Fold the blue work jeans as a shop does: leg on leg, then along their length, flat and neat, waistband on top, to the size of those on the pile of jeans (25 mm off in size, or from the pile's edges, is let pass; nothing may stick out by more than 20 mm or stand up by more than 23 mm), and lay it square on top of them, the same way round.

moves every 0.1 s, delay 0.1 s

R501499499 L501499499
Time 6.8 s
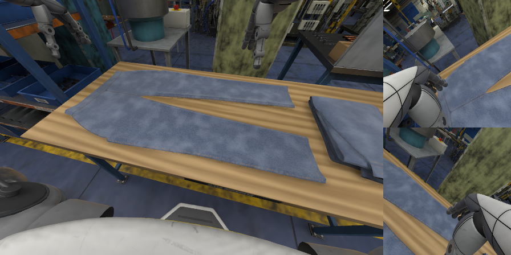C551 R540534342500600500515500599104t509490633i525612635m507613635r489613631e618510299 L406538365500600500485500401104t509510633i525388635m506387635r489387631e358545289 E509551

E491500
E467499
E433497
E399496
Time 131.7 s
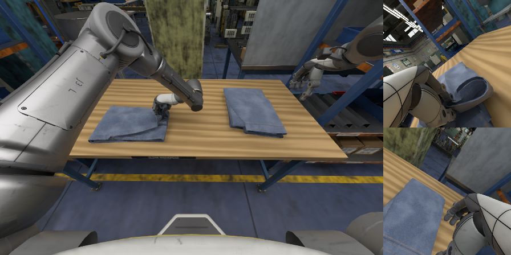C549 R602569356500600500518500598064t512511634i525591636m506590636r489591632e645510257 L458617379461592498592539499003t516464635i526446636m507445637r489448631e457522331 E500549

L500500498502500498500t502481494
Lt502481494
Lt502481494
Lt502481494
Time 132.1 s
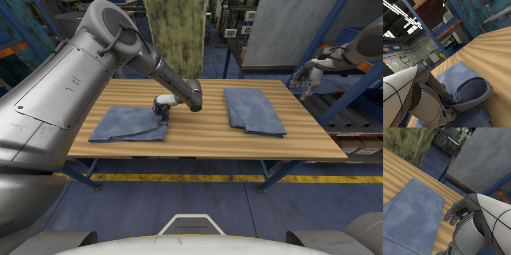C549 R602569356500600500518500598064t512511634i525591636m506590636r489591632e645510257 L458617379463593500593537500003t516464635i526446636m507445637r489448631e456521331 E500549

Lt502482494
L500499499500500498500t501487496i498504499m500502498r500496500
L500499499500500497500t500498498i499491500m500491498r500488501
L500499499500500495500t499507499i500483500m500488498r500484500
L500499499500500495500t499509500i500481501m499485499r500481500
L500499499500500495500t498510500i499484499m499487500r500485499
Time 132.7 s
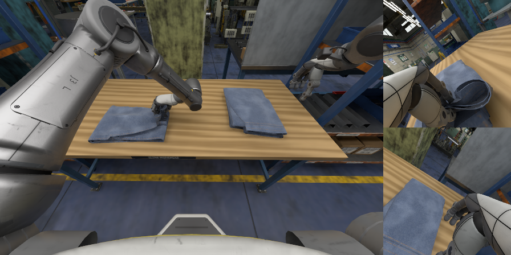C549 R602569356500600500518500598064t512511634i525591636m506590636r489591632e645510257 L459617379465594500594535500008t516464634i525441636m507439636r489441632e454520331 E500549

L500499499500500495500t499504500i499494499m500490500r500493500
L500499499500500495500t500501500i499500499m500495500r500499500
L500499499501500495500t500499500i500502500m500501500
L500499499t500497500i500499500m500499500
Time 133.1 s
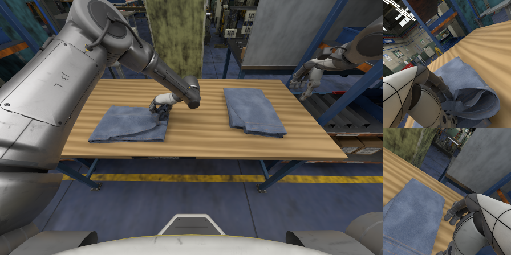C549 R602569356500600500518500598064t512511634i525591636m506590636r489591632e645510257 L459617379472596500596528500034t515474634i525424635m506423635r489424631e451518331 E500549

L499499499500500498500t501492499i500501500m500501500r500503500
Lt501487497i500505499m500502499
L499499499t501486497i499507499m500504499
Lt500492498r500502500
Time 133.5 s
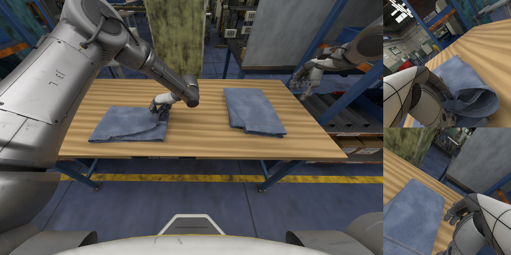C549 R602569356500600500518500598064t512511634i525591636m506590636r489591632e645510257 L460617379476597500597524500028t515468634i525426635m506423635r489427631e449517331 E500549

L500499499500500499500t499500500i500501500r500502500
L502499499500500497500t499503501r500503500
L504499498500500494500t499504502i501498501m500500501
L507498498500500491500t499504502
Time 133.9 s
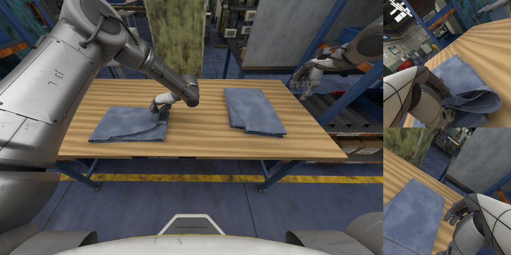C549 R602569356500600500518500598064t512511634i525591636m506590636r489591632e645510257 L460617379477597500597523500017t517461632i524431634m506426634r489430631e449517331 E500549

L510498498500500489500t499502501m500501501r500501500
L512498498500500487500m500502500r500502500
L514498498500500487500i500501500
L516498498500500490500r500502500
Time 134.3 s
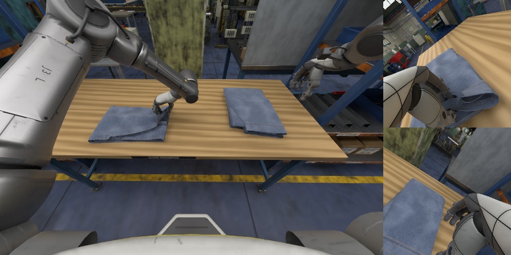C549 R602569356500600500518500598064t512511634i525591636m506590636r489591632e645510257 L465617379492600500600508500021t516465634i525429635m506427635r489432631e444515330 E500549

L517499497500500493500e504500500
L518499498500500495500t499505500m500502500r500496500
L519498498500500496500t499508500i500497500m500499500r500492500
L518498498500500496500
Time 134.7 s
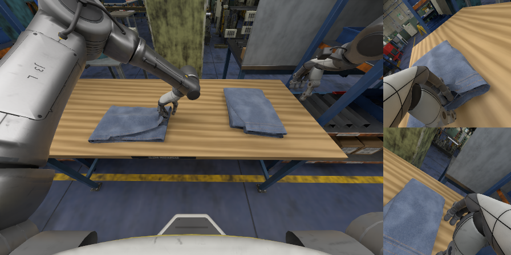C549 R603569356500600500518500598064t512511634i525591636m506590636r489591632e645510257 L473617378503600500600497500021t516466634i525430635m506428635r489432631e443514330 E500549

L516497498500500496500i500497500r500497500
L515495497500501498500t500501500
L514491495500502500500
L512487493501504502500
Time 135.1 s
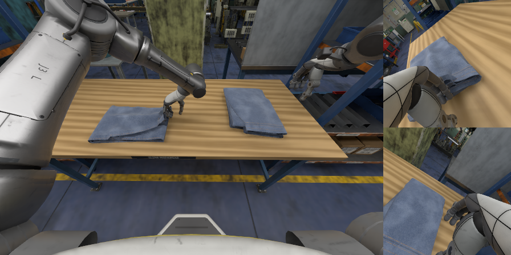C549 R602569356500600500518500598064t512511634i525591636m506590636r489591632e645510257 L481615378507600500600493499030t515472634i525427635m506427635r489426631e446514330 E500549

L510484493501504504500
L510483493501505504500
L510483493500505504500
L510483493500505504500
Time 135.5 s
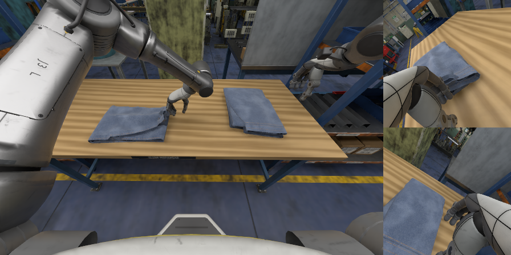C549 R602569356500600500518500598064t512511634i525591636m506590636r489591632e645510257 L485610375503600500600497494030t515473634i525426635m506427635r489426631e450510328 E500549

L509484492500504505500
L509484492501504505500
L509484492500504504500
L508486493500504503500e513492494
